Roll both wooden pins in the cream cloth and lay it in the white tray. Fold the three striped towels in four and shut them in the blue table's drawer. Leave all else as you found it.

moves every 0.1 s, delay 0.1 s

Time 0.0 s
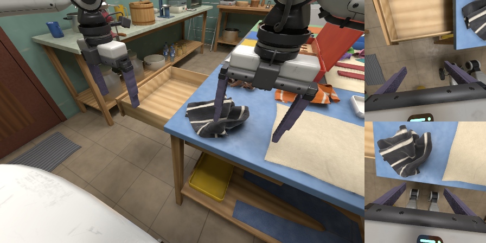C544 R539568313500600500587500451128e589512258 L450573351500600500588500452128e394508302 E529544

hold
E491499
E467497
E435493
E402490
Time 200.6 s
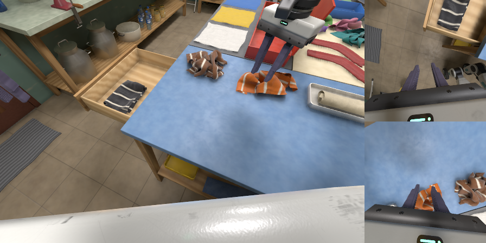C557 R565582349500600500441500581040e614529288 L379584324500600500600500501041e372527254 E495556

B500500581
B500500582
B500500582
B500500582
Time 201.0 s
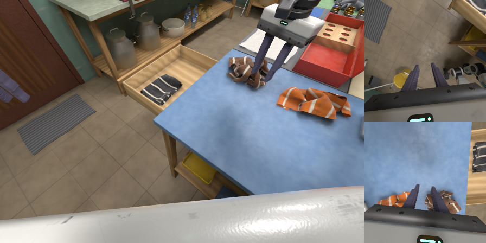C557 R565582349500600500441500581040e611529292 L379584324500600500600500501041e371527250 E495556

B500500580
B500500579
B500500577
B500500574
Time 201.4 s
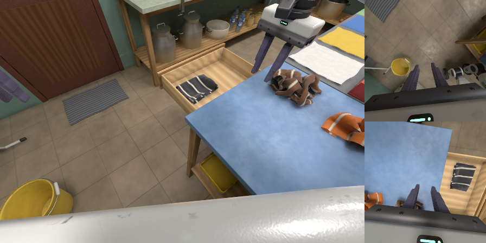C557 R565582349500600500441500581040e614529288 L379584324500600500600500501041e372527254 E495556

B500500570
B500500566
B500500562
B500500558
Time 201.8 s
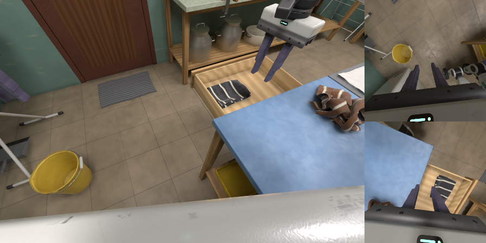C557 R565582349500600500441500581040e611529292 L379584324500600500600500501041e371527250 E495556

L501500500 B500500553
B500500547
L501500501 B500500541
B500500535
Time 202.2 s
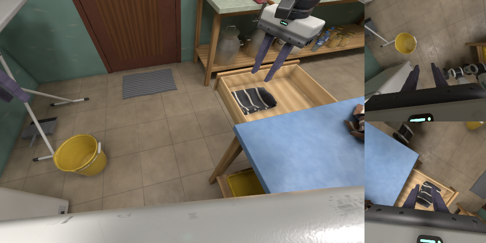C557 R565582349500600500441500581040e611529292 L379584324500600500600500501041e371527251 E495556

R501500500 B500500529
B500500523
B500500516
R501500499 L501500501 B500500509
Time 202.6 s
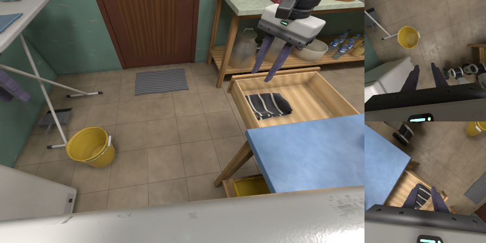C557 R566582349500600500441500581040e612529291 L379584325500600500600500501041e371527252 E495556

B502500503
B509500500
R500500501500501500500 B520500499
B533500500
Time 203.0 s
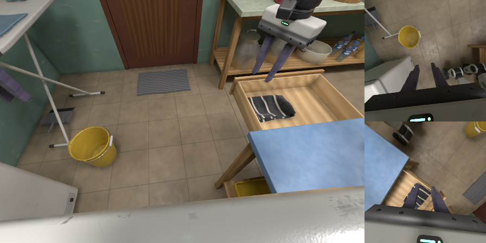C556 R566582349500600500441500581040e612530291 L380584325500600500600500501041e371527250 E495556

B543500500
B551500500
R500501500 B557500500
B562500500
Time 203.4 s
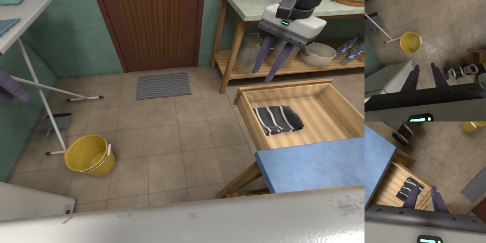C556 R566582349500600500442500581040e612530292 L379584325500600500600500501041e371527251 E495556

B563500500
B562500500
B558500500
B552500500
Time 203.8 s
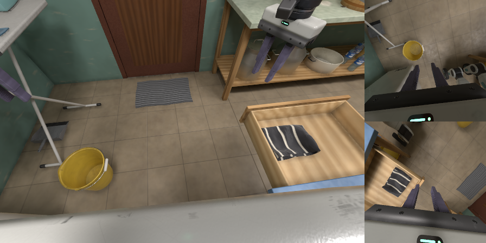C557 R566582349500600500442500581040e612529291 L380584325500600500600500501041e371527251 E495556

B545500501
B536500501
B525500500
B512500499
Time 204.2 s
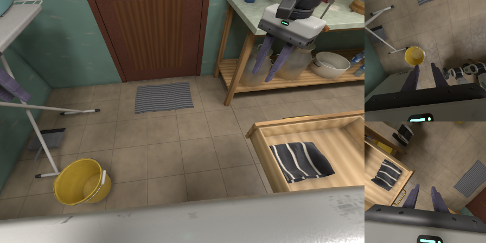C557 R566582348500600500442500581040e612529291 L380585325500600499600500501041e371527251 E495556

B503500498
B499500494
B499500487
B500500480
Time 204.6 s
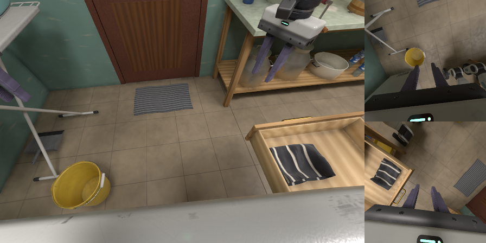C557 R566582349500600500442500581040e612530291 L380584325500600500600500501041e371527251 E495556

B501500473
L501500501 B501500467
R501500500 B500500460
B500500454
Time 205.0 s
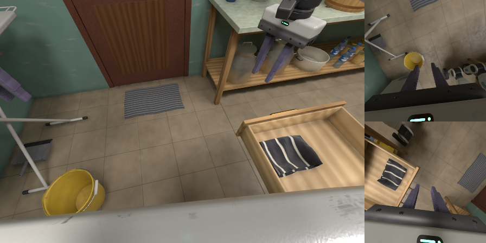C557 R566582349500600500442500581040e612529291 L380585325500600500600500501041e371527251 E495556

B500500449
B500500444
B500500439
R501500499 B500500434
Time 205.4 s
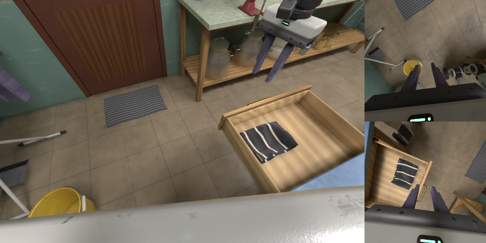C557 R566582349500600500442500581040e610530294 L380585325500600500600500501041e370527248 E495556

L501499501 B500500430
B500500427
B500500424
B500500422
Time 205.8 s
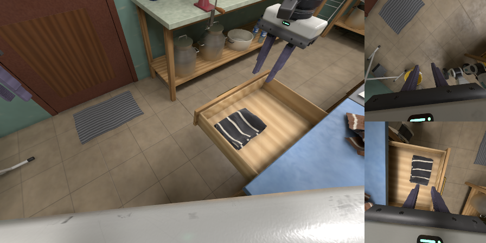C557 R566582348500600500442500581040e610530294 L380584325500600500600500501041e370527248 E495556

B500500420
B500500419
B500500418
B500500418
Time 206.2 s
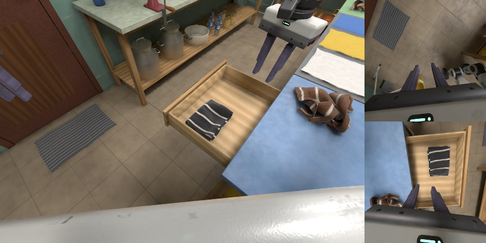C557 R566582348500600500442500581040e610530294 L380584325500600499600500501041e370527247 E495556

B500500418
B500500420
B500500422
B500500424
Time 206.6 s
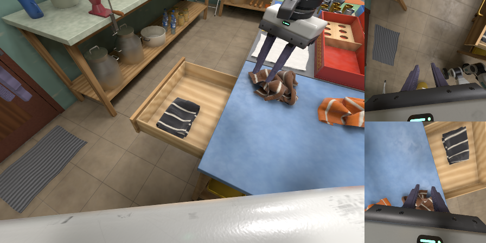C557 R566582348500600500442500581040e612530291 L380584325500600499600500501041e371527252 E495556

B500500426
B500500429
B500500433
B500500438
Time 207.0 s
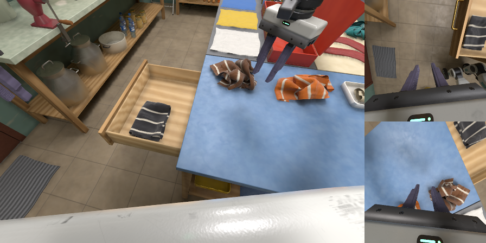C557 R566582348500600500442500581040e610530294 L380584325500600499600500501041e370527248 E495556

B500500443
B500500448
L499500499 B500500453
R499500500 B500500459
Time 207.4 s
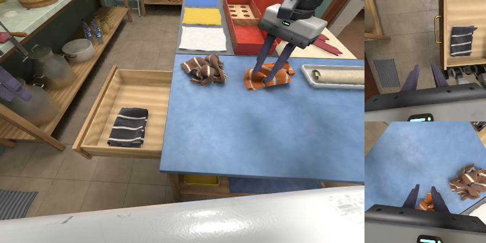C557 R566582348500600500442500581040e611530293 L380584325500600499600500501041e371527249 E495556

B500500465
B500500472
B500500478
R499500501 B500500485
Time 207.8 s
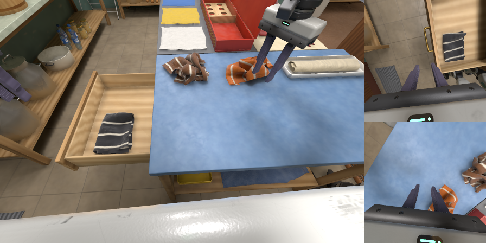C557 R566582348500600500442500581040e611530292 L380584325500600500600500501041e371527250 E495556

L499501499 B500500492
hold
hold
hold
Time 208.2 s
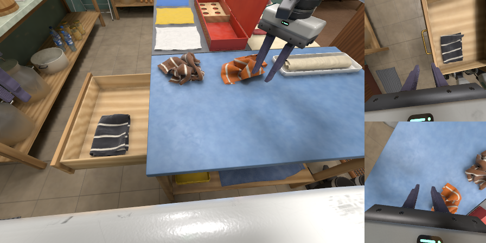C557 R566582349500600500442500581040e612530291 L379585325500600500600500501041e371527251 E495556

hold
L507501506501500500500
L515501512502501500500
L520501516503501500500
L522501517504501499500
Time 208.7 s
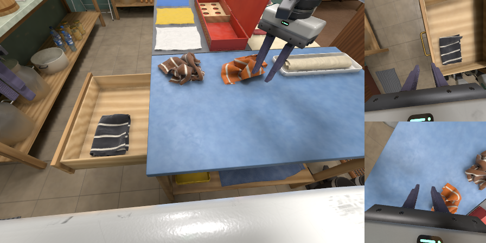C557 R566582349500600500442500581040e612530291 L384585328500600502600500500041e372527254 E495556

L526501520505501499500
L529501523505502500497
L532502525505502500500
L533502526505501499500
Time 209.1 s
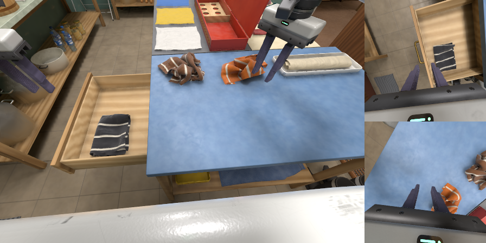C557 R566582349500600500442500581040e612530291 L394585336500600508600500498041e375527259 E495556

L535501528506502499500e513496518
L537501529507502499500
L538501530507502499500
L539502531507502499500
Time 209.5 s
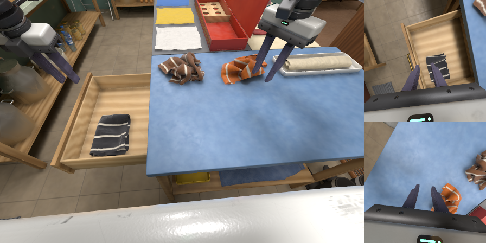C557 R566582349500600500442500581040e612530291 L412586350502598518600499495038e383526271 E495556

L539502532507502499500
L540502531507502499500
L540502531507502499500e524501521
L539502531507502499500e526501521
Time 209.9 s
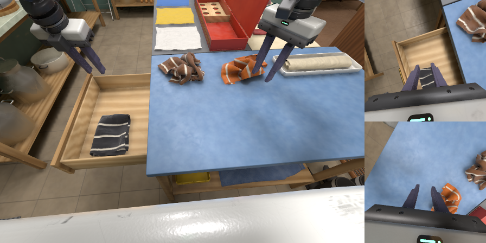C557 R566582349500600500442500581040e612529291 L429587364504596527600498492038e394527281 E495556

L538503531507502499500e527500519
L537503530507502499497e528501518
L535502529507502499500
L534503528506502499500
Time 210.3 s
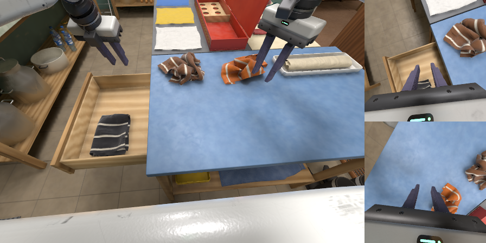C557 R566582349500600500442500581040e612529291 L446588378506593536599498489038e407528289 E495556

L532503527506502500500
L530503526506501500500
L526504523506501500500
L523505521506502499500
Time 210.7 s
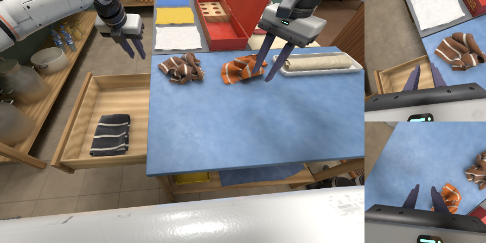C557 R566582349500600500442500581040e612529291 L459589389507590543599499487035e418530294 E495556

L520505519505501499500
L517506517504501500500
L515508515504501500500
L512513514504501500497
